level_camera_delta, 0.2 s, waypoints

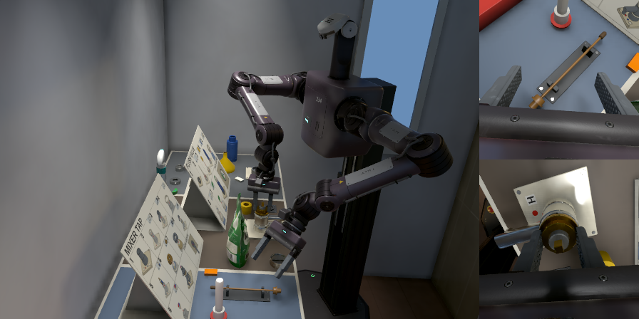R 117 758 1266, 0 100 0, -98 0 21, 40. L 112 751 935, -56 70 -44, -62 0 79, 90. Base. Camera 860, 2 41 91, 100 -4 0

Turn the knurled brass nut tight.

R500499500500500500513 L500500500 B500500500
